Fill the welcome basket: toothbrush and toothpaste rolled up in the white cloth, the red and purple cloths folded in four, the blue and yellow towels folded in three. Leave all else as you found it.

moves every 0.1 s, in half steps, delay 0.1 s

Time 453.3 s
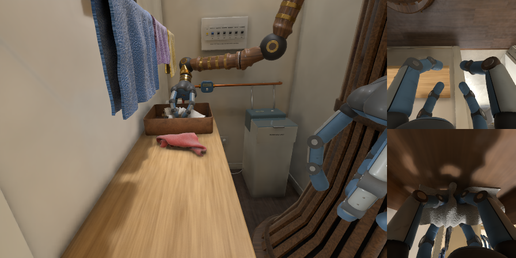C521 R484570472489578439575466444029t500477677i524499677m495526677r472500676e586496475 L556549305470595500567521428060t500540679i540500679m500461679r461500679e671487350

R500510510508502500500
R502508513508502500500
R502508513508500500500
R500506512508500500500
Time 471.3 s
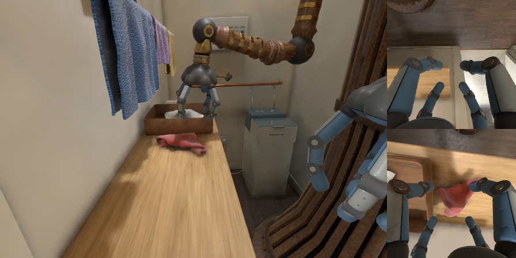C521 R501553429486599501435492424112t500434679i566500679m500565679r435500679e608501462 L556549304470595500567522428060t500540679i540500679m500461679r461500679e671487350

R504504482496514499500
hold
R502498498
hold
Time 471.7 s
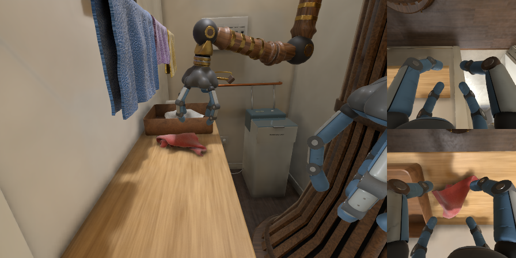C521 R501554426486599501429491430114t500433679i567500679m500567679r433500679e607501462 L556549304470595500567522428060t500540679i540500679m500461679r461500679e671487350

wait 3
R502500502
R501500504
hold
hold
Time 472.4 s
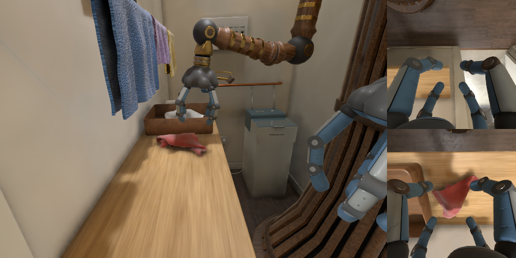C521 R501554426486599500429490430115t500433679i567500679m500567679r433500679e607501462 L556549304470595500566522428060t500540679i540500679m500461679r461500679e671487350

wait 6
R498502502t500501500i499500500m500499500r501500500
R492504500t500504499i494500499m500494499r506500499
R489508502t500502500i498500500m500498500r502500500
R487510502t500505500i495500500m500495500r505500500
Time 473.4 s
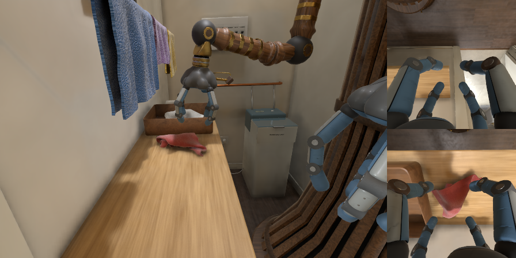C521 R499556426486599501429491430109t500436678i564500679m500564678r437500678e606500462 L556549304470595500567522428060t500540679i540500679m500461679r461500679e671487350

R485512501i495500500m500496500r505500500
R484514501t500505500m500496500r505500500
R482514500t500505500i495500500m500496501r505500500
R482516500t500505500i495500500m500493500r505500500
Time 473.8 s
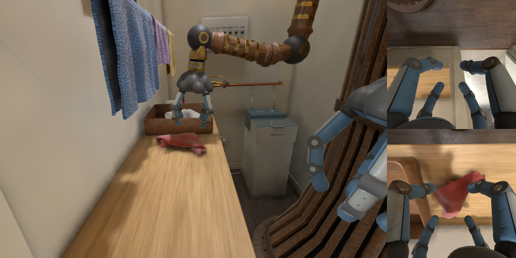C521 R495559426486599501429491430099t500441679i559500679m500560678r441500679e602500462 L556549304470595500567522428060t500540679i540500679m500461679r461500679e671487350

R482516500t500505500i495500500m500496500r505500500
R484518501t500505500i495500500m500494500r504500500
R484516501t500505500i495500500r504500500
R484516501t500504500i495500500m500493500r507500500
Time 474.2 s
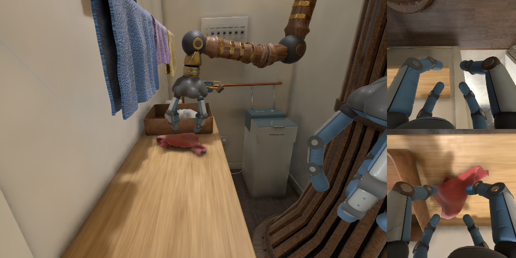C521 R491563426486599501429491430086t500448679i553500679m500553679r447500679e598499461 L556549304470595500567522428060t500540679i540500679m500461679r461500679e671487350

R484518501t500504500i495500500m500495500r504500500
R487518502t500504500i495500500m500495500r504500500
R487516502498502500500t500504500i495500500m500496500r504500500
R487516502t500504500i495500500m500495500r504500500
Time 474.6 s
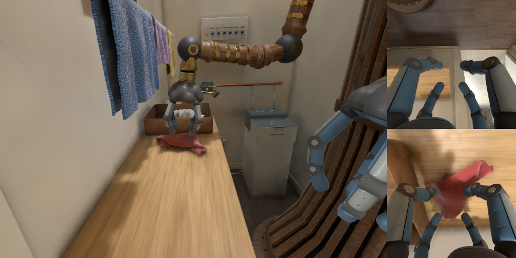C521 R487568426487599500429491430074t500454679i546500679m500547679r453500679e595499461 L556549304470595500567522428060t500540679i540500679m500461679r461500679e671487350

R487516502500500498500t500504500i495500500m500495500r504500500
R489518502t500504500i495500500m500496500r504500500
R489518502498500498500t500504500i495500500m500496500r504500500
R491518502499500496500t500504500i495500500m500496500r504500500
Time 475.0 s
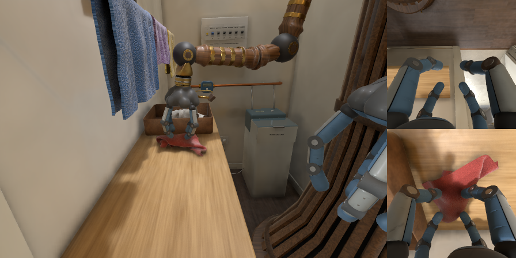C521 R484572426489599500429492430063t500459679i540500679m500541679r458500679e591498461 L556549304470595500567522428060t500540679i540500679m500461679r461500679e671487350

R494516501501500496500t500504500i495500500m500496500r504500500
R496512499500500498500t500504500m500495500r504500500
R500510500498500498500t500504500r504500500
R502510502t500502500i496500499m500497499r503500499
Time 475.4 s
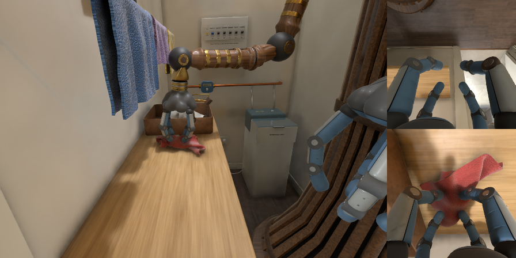C521 R483575426492600500428494430054t500463678i537500679m500537679r462500679e587497460 L556549304470595500567522428060t500540679i540500679m500461679r461500679e671487350

R502510502500500498500t500506497i489500496m500490496r510500496
R502510502t500511496i482500493m500484494r516500494
R502506500t500509496i486500494m500487495r513500495
R500504500t500505499i492500497m500493498r507500498
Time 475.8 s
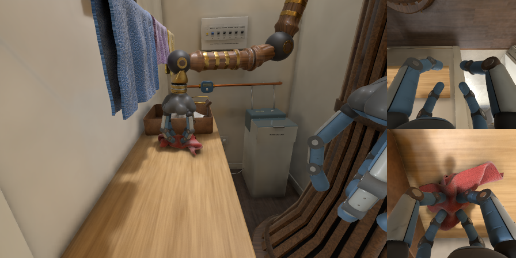C521 R483577426493600500428495430033t500472675i524500674m500525674r474500674e586497460 L556549304470595500567522428060t500540679i540500679m500461679r461500679e671487350

Rt500500501i499500501m500499501r501500501
R502500502t500498502i502500502m500503502r497500502
Ri503500502r497501502
Ri503500502m500504502r497501502
Rt500498501i504500502r497500502
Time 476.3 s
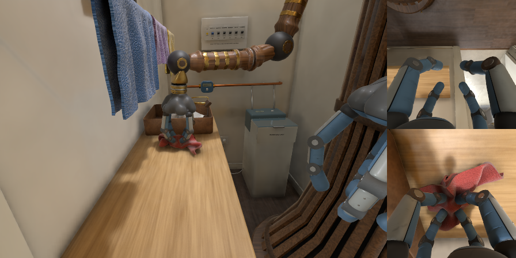C521 R483577426493600500428495430037t500471677i525500676m500527676r471500677e586496460 L556549304470595500566522428060t500540679i540500679m500461679r461500679e671487350

Ri504500502m500504502
Rr498500501
R504500501t500498501i503500502r498500501
R509502496500502498500i503500502m500503501r498500501
R513502488
R518502483498504500500
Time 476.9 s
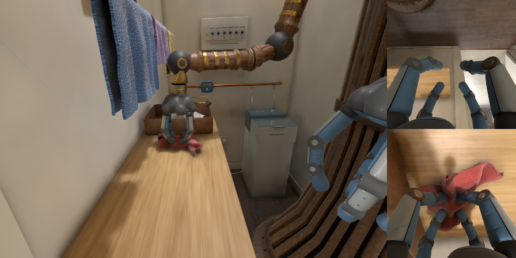C521 R484577425493600500428495431041t500469678i528500678m500530677r468500678e586496460 L556549304470595500567522428060t500540679i540500679m500461679r461500679e671487350

R522502480498506500500r499500500
R525502477500506498500m500501501
R528502473500508498500
R530502471498508498500t500499501
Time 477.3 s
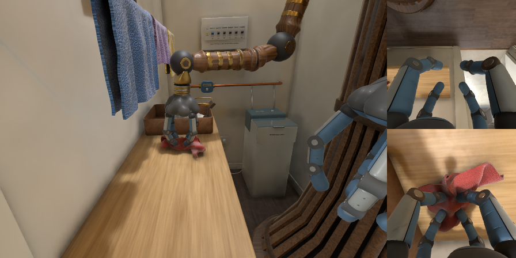C521 R488577420494600500425496434042t500469678i528500678m500531678r467500678e589497459 L556549304470595500566522428060t500540679i540500679m500461679r461500679e671487350

R532502472498508498500
R534502472498508498500
R534502472498508498500
R534502474500508498500
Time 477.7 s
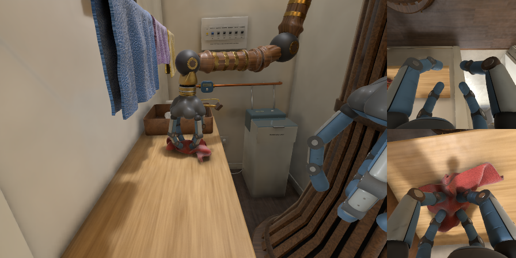C521 R494577414495600500421496439042t500469678i528500678m500531678r467500678e592498458 L556549304470595500567522428060t500540679i540500679m500461679r461500679e671487350

R534504474500508498500
R534502474498508498500
R535502477498508498500
R537502477498508498500
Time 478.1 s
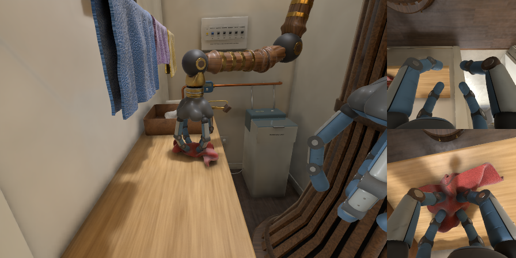C521 R501577408496600500417497444042t500469678i529500678m500531678r467500678e595499458 L556549304470595500567522428060t500540679i540500679m500461679r461500679e671487350

R540502475500508498500
R544502474500508498500
R544502474498508500500
R542502476498508500500
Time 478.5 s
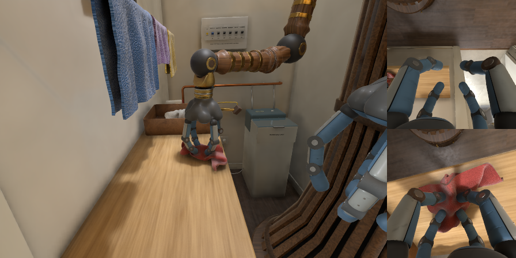C521 R509577402497600500414498449042t500469678i529500678m500531678r467500678e599499458 L556549304470595500567522428060t500540679i540500679m500461679r461500679e671487350

R539502477500508498500
R537502479500506498500
R532502482498506498500
R527502487
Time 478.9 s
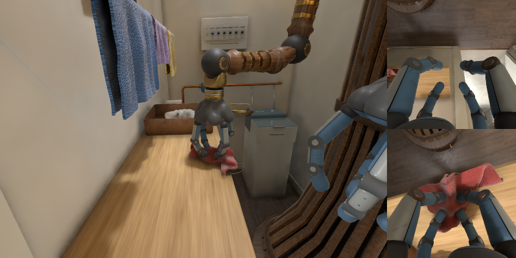C521 R516577397498600501411498454042t500469678i529500678m500531678r467500678e602500458 L556549304470595500567522428060t500540679i540500679m500461679r461500679e671487350

R522502490498504500500
R515502495
hold
hold
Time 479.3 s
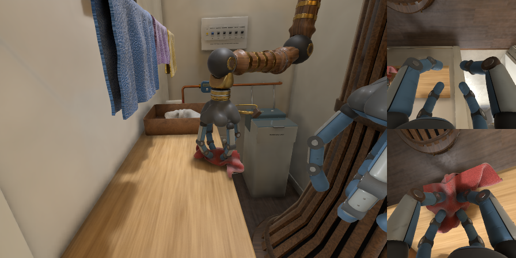C521 R519577395498600500410498456043t500469678i529500678m500531678r467500678e604500458 L556549304470595500566522428060t500540679i540500679m500461679r461500679e671487350

hold
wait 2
L499504514501504506500
R504502503500498500500 L496510528502510509500t500499500i499500500r501500500
L496512538502514511500
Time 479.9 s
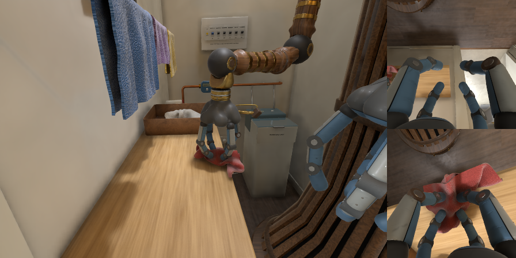C521 R519577395498600500411498455043t500469678i529500678m500531678r467500678e604500458 L556550307467594502563524426059t500539679i540500679m500461679r461500679e673485350

R504502503500498500500 L495516544501516515500
R504502503500496498500 L494520550503518517500
R504502503500496498500 L493522554505520517500m500501500
R504502501500496500500 L493522556504520519500
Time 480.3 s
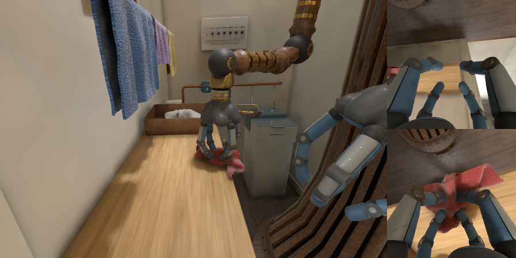C521 R519577395498600500412498453043t500469678i529500678m500531678r467500678e603500458 L554554316458591508551531420059t500539679i539500679m500461679r461500679e680481349

R504502501500496500500 L492524558502522519500
R505502503500494500500 L492526558502522519500
R505502503500494500500 L493526556504522519500t500499500i499500500m500501500r501500500e518488483
R504502503500496500500 L492524551505520517500
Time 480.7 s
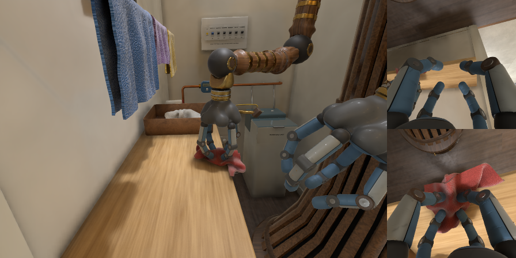C521 R520577395498600500414498450043t500469678i529500678m499531678r467500678e604500458 L551560331448583520530540413057t500538679i539500679m500462679r462500679e685478346

R504502503500496500500 L492522547503518515500
R504502503500496500500 L493522545505518513500
R504502501500494500500 L493524544506518511500
R504502501500494498500 L492524541506520511500
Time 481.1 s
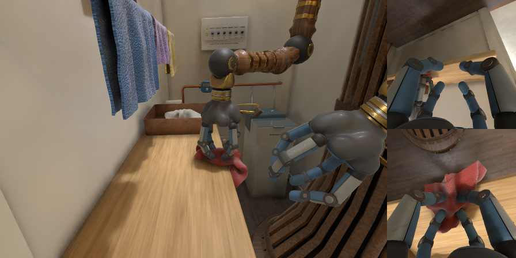C521 R520577395498600500415498447043t500469678i529500678m499531678r467500678e604500458 L549565340443577529516545412056t500538679i538500679m500462679r462500679e685477339

R505502503500494498500 L492526541508520512500
R505502503500494500500 L490526541510520512500
R505502503500494500500 L490526541508520512500i499500500m500501500e476512467
R504502503500494500500 L492526541508520512500
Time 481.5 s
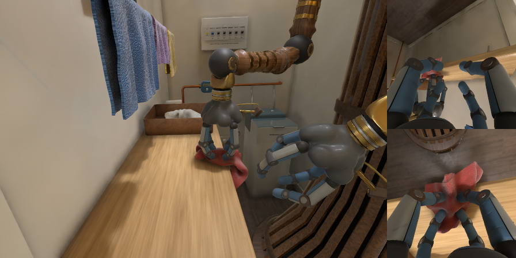C521 R520577395498600500418498443043t500469678i529500678m499531678r467500678e604500458 L546572351443569544495551414056t500538679i538500679m500462679r462500679e681480330

R504502503500494500500 L492526541510518512500
R505502503500494500500 L492524537508518510500
R505500503500494500500 L493522533506516509500
R504500503500494498500 L494520529507514507500
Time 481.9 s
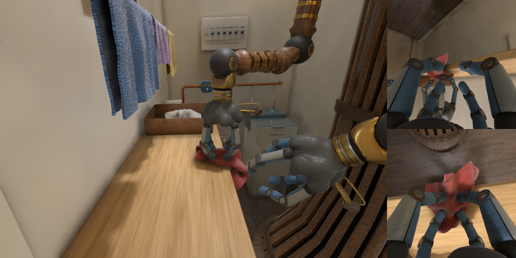C521 R521577395498600500420498440043t500469678i529500678m499531678r467500678e605500458 L544576358444562555481555419055t500538679i537500679m500463679r462500679e674483325

R504502503 L495516525507514506500
R504502503500496500500 L498512520505512505500
L499508516503508505500
L500504508
